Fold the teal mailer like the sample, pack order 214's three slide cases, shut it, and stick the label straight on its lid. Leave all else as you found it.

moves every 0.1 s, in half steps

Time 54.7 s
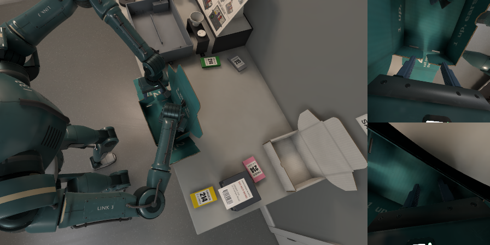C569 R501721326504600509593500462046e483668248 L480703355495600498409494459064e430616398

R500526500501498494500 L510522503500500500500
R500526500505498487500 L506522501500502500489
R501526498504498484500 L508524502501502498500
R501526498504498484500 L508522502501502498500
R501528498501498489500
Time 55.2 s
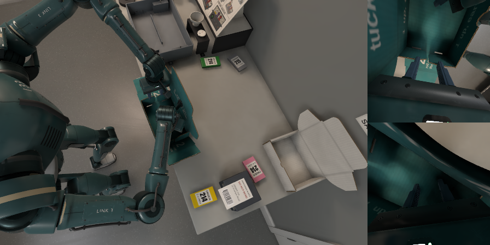C569 R501720326514598514593492463045e483669244 L482704356498600500409498460043e431616397

L505522503500500500500
hold
R501530498
L504522505499500502497
L504522505498500504500
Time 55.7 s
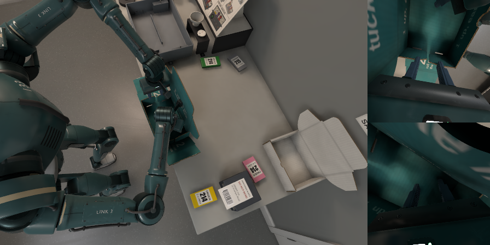C569 R501720326515598515593491464045e483669244 L482704356499600500409499459041e431616397

L503522504498500504494
L503524504498500504500
L497524501497500505500
hold
hold
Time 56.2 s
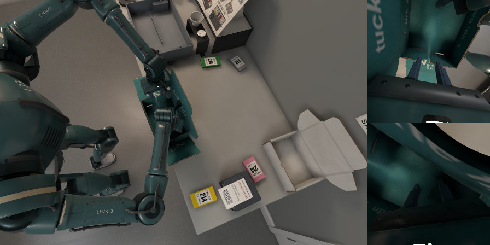C569 R501720326515598515593492464046e483669244 L483705356498600499409498459035e431616397

R501530498495500502500 L499496502498500504524
R501530498494500508500 L503468504498500504540
R501530498493502510500 L517450511498500504540
R501530498493502510500 L531452518498500504540
R501528498492500507500 L549474523497500505539
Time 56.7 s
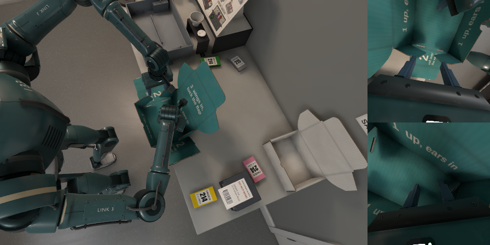C569 R501721326507599511593498464046e483669246 L486696358496600499409496459066e430614398

R501528498492500507500 L555492524496500507500
R499526497495502504500 L536502514
R499526497 L514504507
hold
hold
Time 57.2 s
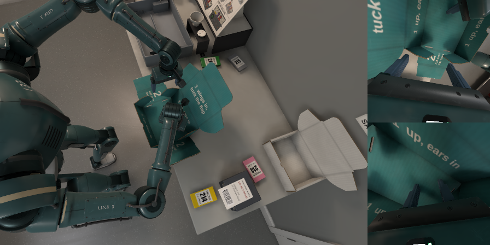C569 R501721327503600509593500464046e483668248 L493695361493600497409493459096e433617395

L502502501
hold
L502514501498500508510
L502536501491500522500
L489540494490500524511e521536482
L469522486e498504504
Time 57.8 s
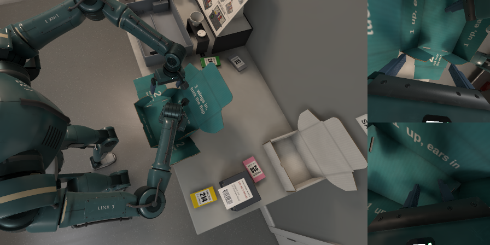C569 R501721327503600509593500464046e484668248 L492700361482598493410481460109e436623393

L456504481498500504500e484484518
L449506480498500504500
L451510481
L449514480500500500500
L458520485504500493500
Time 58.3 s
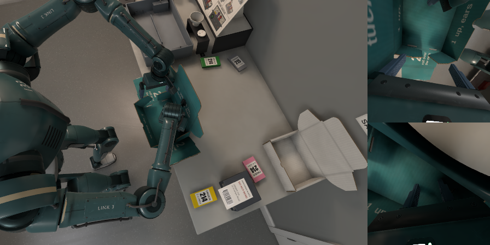C569 R501721327503600509593500464046e484669248 L481700356482598492410481460110e431619398

L472526490508500484500e487478507
L487526495508500484488e492482503
L497522501
L504518505499500506480
L508518506
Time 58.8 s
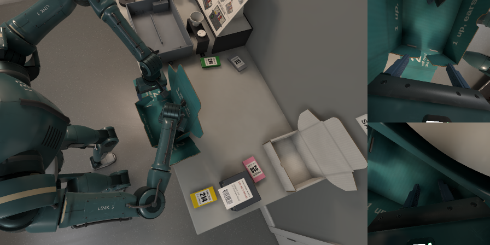C569 R501721326504600509593500464046e484669248 L479703355495600498409494459090e429615399

L507518504499500506485
L509520505
L505520503498502504486
L507522504
R501526498499500497500 L505522503498502504488
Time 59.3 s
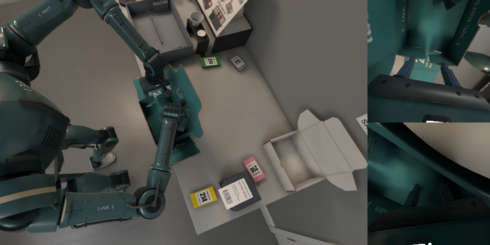C569 R501721326504600509593500464046e483669248 L482703356496600498409495459063e430617398

R501526498502500492500 L505524503501500503500
R501526498503500486500 L503524499502500501489
R501526498505500482500 L506526501501502498500
R501528498503500486500 L504522500500502500500
L503522499
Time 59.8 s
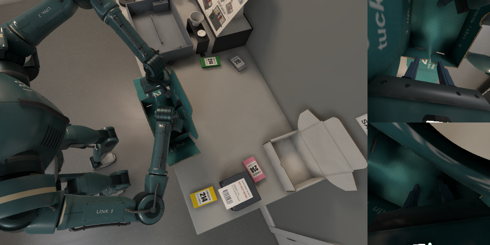C569 R500720326515598515593491464045e483670244 L483704356499600500409500459044e430617398

hold
hold
R501530498496500503500 L503494499498502504518
R501530498494500508500 L506468501497502505536e493482501
R501530498491500509500 L519452510
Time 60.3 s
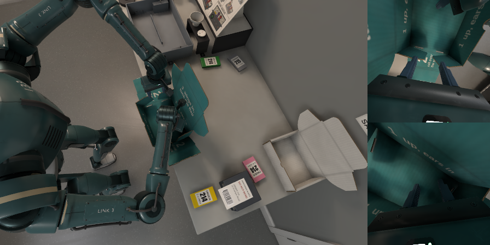C569 R501721326510599513593495464046e483669245 L484700357497600500409497459060e430615398

R501530498491500509500 L533454519497500505540
R501528498493502510500 L546476524496500507532
R501528498494502508500 L552494525496500507500
L535502516
L513504505499500502500
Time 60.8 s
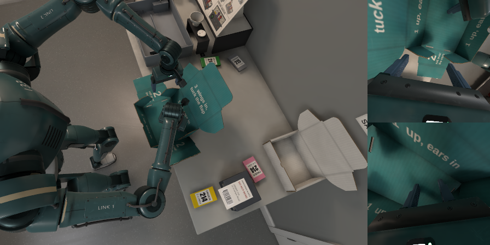C569 R501721327503600508594500465046e483669248 L493695362493600497409493459096e433617395

hold
L504502502
hold
L504506502499500502510
L502526501494500512500
L496542500490500524510e525540479
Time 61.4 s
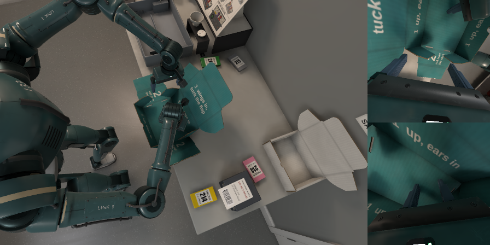C569 R501721327503600509594500465046e483669248 L493696362489599495409488460106e434620394

L478532491492500519500e511522492
L462512482e488494514
L454502480499500502500e483482520
L451506481
L451512481
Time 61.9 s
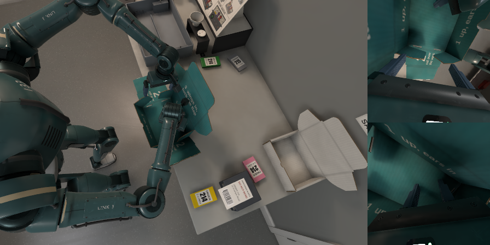C569 R501721327503600509594500465046e483669248 L484700357482598492410480460110e433620396

L455516483501500498500
L467522490506498488500
L479528493509500482488
L492524498506500489500
L502520501500500500478e505502494
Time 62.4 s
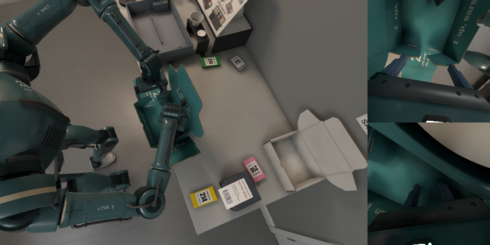C569 R501721327504600509593500465046e483669248 L478702355495600498409495459099e429616400

L509518505
L509520505499500506485
L511520506
L509520505500502504487
L511522506
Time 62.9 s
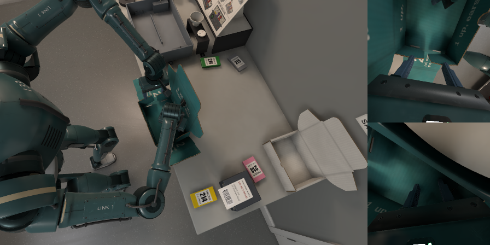C569 R501721327504600509593500464046e483669248 L481703356495600498409495459066e430616398

L507522504498500504488
R501526498501500494500 L509524505499500502500
R501526498505500487500 L505524503500502500489
R501526498504500484500 L508526502501502498500
R502526496504500484500e498506483 L506524501501500498500
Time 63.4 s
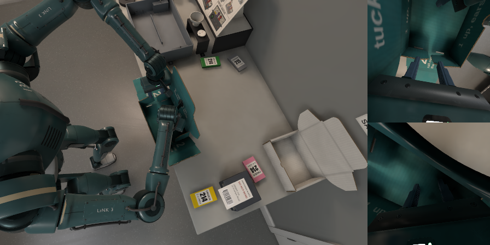C569 R501720326511599513593494464046e483669245 L483704356498600499409498459043e430617398

R501528498501500489500
hold
hold
L506524505501502498500
L506524505503502495500
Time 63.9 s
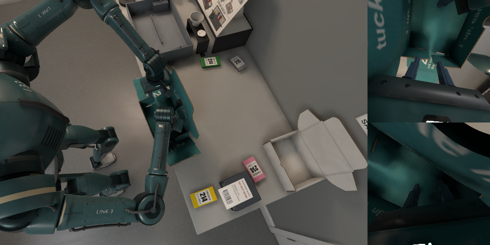C569 R500720326515598515593491464045e483669244 L483704356500600500409500459043e430616398

L506526505503500495500
L504526505503500495500
L504526505e504514502
Le504516502
hold
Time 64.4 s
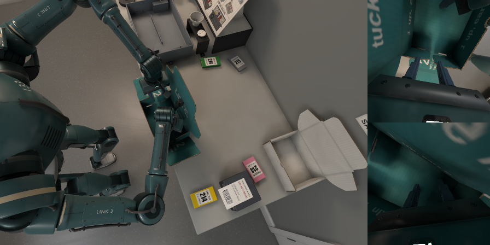C569 R500720326515598515593491464045e483669244 L484704356505600502409506459043e430616398

hold
R501486494496502498491
R499442488498502499481
R503406486504502497500
R503400481507502499482
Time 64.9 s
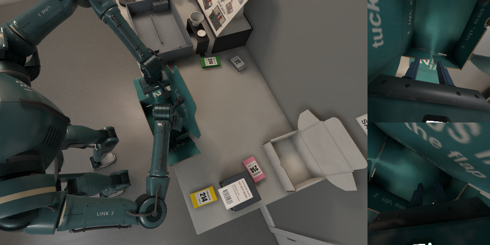C569 R500709324515598515593491463026e485665242 L484704356505600502409506459043e429616398

R510406469517506502500
R516412456526510502490e500472423
R518420444530512500500
R521426439530512495494
R525432432531514489500
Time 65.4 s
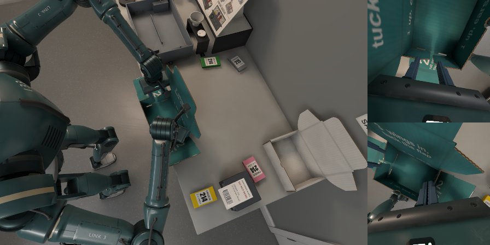C569 R503685312519592535589499455000e484658221 L484704356505600502409506459043e430616398

R529444423531516484500
R540482406533518481500
R551526389532518478500
R553564386522512484500
R548586399
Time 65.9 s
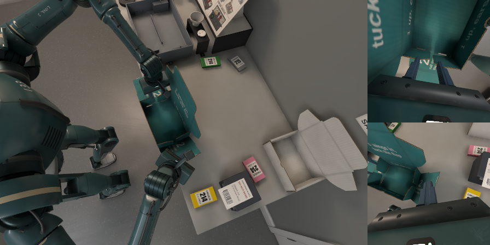C569 R513684285539575554581500442000e463654187 L484704356505600502409506459043e430616398

R536594431
R520594465
R499576511
R482548547
R476502564497502501500e528530533
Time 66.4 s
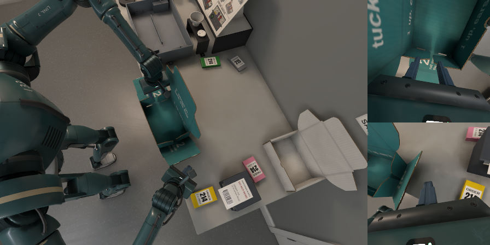C569 R516704281539574555581500442000e459657185 L484704356505600502409506459043e430615398

R475462566496506503500
R476444567495516506500
R476450564491528509500
R479466557491530509500
R483482550493528510500
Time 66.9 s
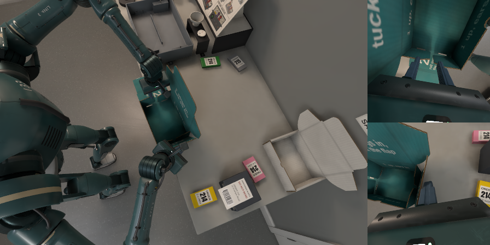C569 R509693295543578545572500431000e471665201 L484704356505600502409506459043e430615398

R483490545494528508500
R484490544494528508520
R487490538495536509500
R490496533495542509540
R492520528497528505540
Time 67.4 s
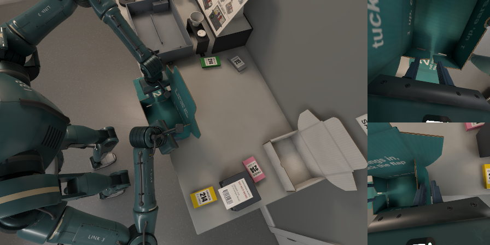C569 R504690307548584524545500411019e480670223 L484704356505600502409506459043e430615398

R493540521499510502540e500514525
R496538512499502502540
R500522504499500502533
hold
hold
